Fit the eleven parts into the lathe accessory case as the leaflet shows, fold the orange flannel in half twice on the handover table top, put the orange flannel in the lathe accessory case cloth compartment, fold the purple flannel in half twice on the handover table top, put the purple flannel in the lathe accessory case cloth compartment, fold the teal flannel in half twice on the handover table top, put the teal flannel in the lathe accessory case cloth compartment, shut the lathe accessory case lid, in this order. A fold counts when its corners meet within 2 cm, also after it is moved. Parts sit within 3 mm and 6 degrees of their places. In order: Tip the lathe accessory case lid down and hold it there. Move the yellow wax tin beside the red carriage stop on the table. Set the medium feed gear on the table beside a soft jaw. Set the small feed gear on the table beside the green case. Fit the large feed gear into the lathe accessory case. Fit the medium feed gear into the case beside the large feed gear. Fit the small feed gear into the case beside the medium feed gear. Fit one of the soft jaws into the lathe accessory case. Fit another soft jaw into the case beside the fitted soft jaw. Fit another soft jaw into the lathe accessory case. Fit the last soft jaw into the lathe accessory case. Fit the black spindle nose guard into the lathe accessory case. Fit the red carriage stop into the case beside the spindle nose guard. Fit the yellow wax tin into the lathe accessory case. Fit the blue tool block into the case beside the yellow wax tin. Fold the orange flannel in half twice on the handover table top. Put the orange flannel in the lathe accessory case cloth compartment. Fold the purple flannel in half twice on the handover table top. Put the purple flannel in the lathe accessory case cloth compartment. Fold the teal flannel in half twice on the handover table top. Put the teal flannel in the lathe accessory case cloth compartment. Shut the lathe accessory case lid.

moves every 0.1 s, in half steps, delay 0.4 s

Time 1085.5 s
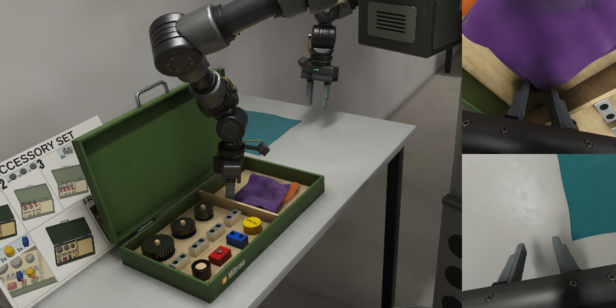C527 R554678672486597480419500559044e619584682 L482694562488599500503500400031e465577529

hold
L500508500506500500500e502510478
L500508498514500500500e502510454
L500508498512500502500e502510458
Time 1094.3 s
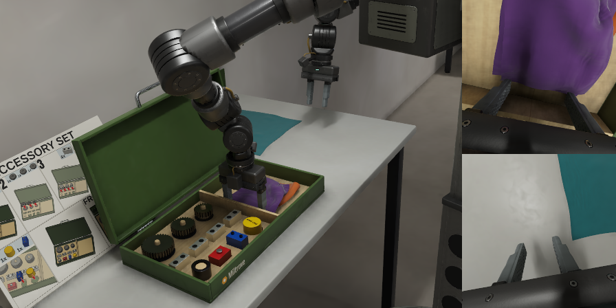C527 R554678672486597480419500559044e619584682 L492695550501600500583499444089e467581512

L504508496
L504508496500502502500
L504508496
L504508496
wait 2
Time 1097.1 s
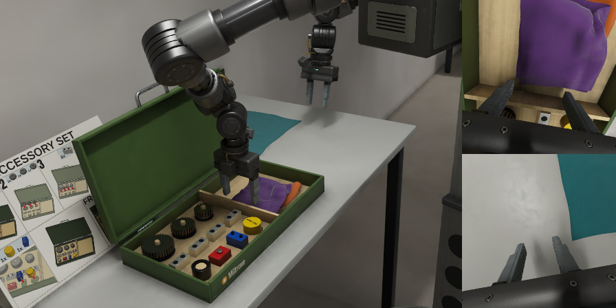C527 R554678672486597480419500559044e619584682 L489687554502600501578500438078e465576512

hold
hold
hold
R492504502504500502496 L506472502500500500490
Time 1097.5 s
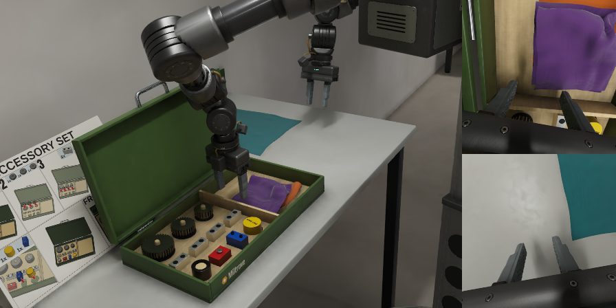C527 R554677672486597480419500559044e619584682 L484686560503600503573500432070e464575515

R484508506508502502492 L514446504500500500480e490468496
R480510508510502502500 L520434512
R478510508510502502496 L524444518500500500489
R478510506508502502500 L534464542500500502500
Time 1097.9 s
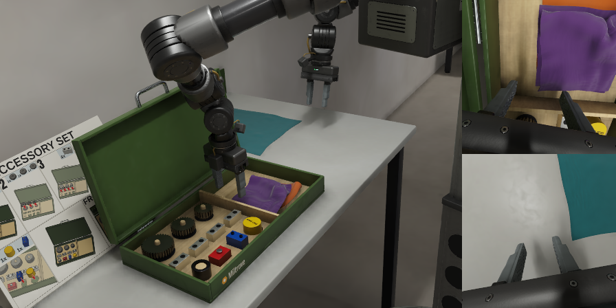C527 R554678672486597480419500559044e619584682 L483685561504600504572500431070e464575515

R480512506508502502496 L544484566502498504494
R480512508510502502500 L552500584502498506500
R480512510510502502496 L554506592502498506495e514524610
R480510508510502500500 L558508596502498506500e522524616
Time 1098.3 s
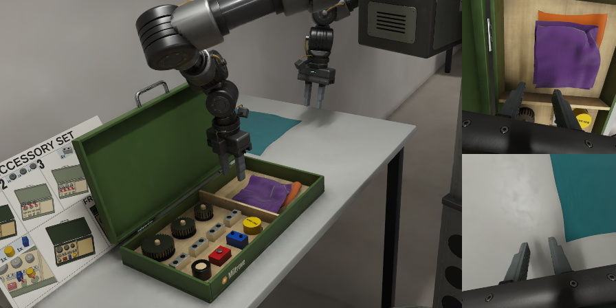C527 R550679673484598486420495560032e616585681 L487674563504600504572500431044e463569515

R482510506508500500500 L554506588504498506500e526520604
R488506502506500502500 L534504554
R496502500 L512502520
hold
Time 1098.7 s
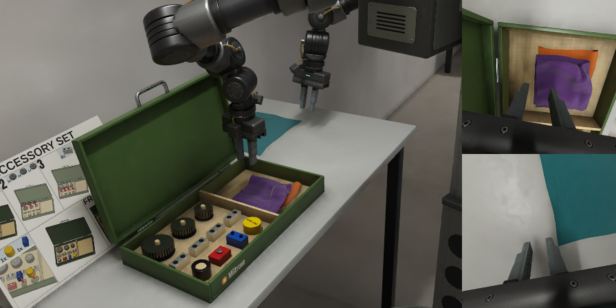C527 R546682675483598493421491560024e612586678 L497673579500600506573504432033e464573533

hold
hold
hold
R492504504502502500496 L522502538500498502494
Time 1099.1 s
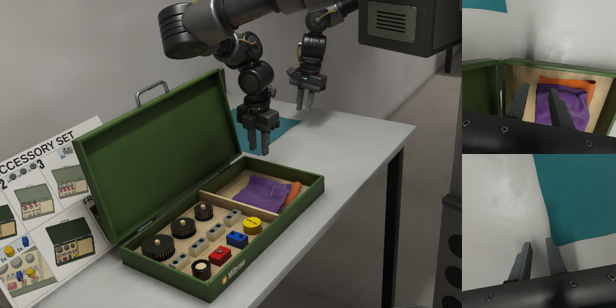C527 R543683676482598497421488560024e610587676 L504674591497600507573507432033e468575547

R484508506506502500492 L544506574502496504488
R480512506508502502500 L558508596502496506500
R482512510510502502489 L554510596504498506486
R480510508510500502500 L542512590504498506500
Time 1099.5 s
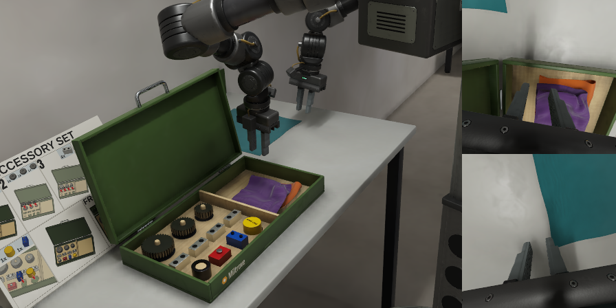C527 R543683676482598497421488560024e610587677 L504674591497600507573507432033e468575547

R478508508510500502497 L526518586504498506496e550510572
R478508506510502502500 L504524580504496508500
R478510506510502502500 L484530578506496508497
R480512508508502502500 L468536572506496508500
